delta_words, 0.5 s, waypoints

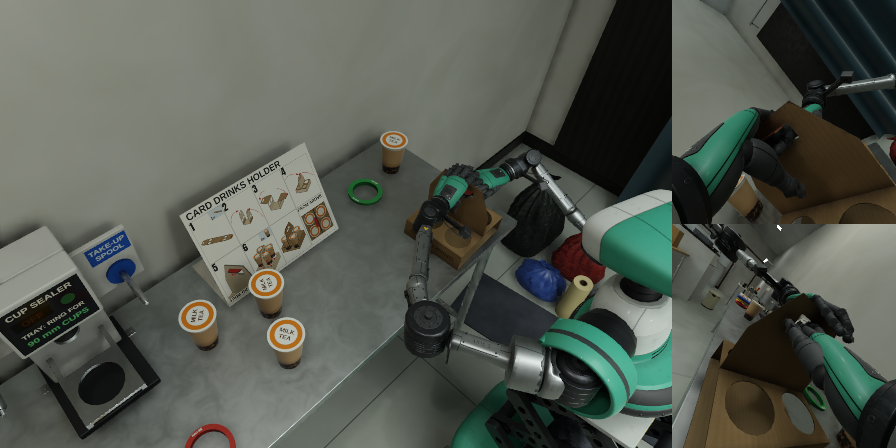R 412 1113 1027, -54 80 -27, -71 -61 -36, 33, tips 55 104 75, 26 145 95, 7 160 93, -18 145 97, -40 123 85. L 373 1050 1017, 41 71 58, -43 70 -57, 96, tips 14 11 123, 26 -113 121, 4 -117 124, -13 -115 118, -31 -110 98. Base. Camera 1233, 1 76 65, 100 -1 0

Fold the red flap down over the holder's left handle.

R right 37 down 1 away 33 tipleft 1 close 2t500500500i502496504m495503498r500500500l500500499 L left 12 up 15 near 10 tipaway 0t500500499i500501501m500501500r500500500l500501501 B500500500
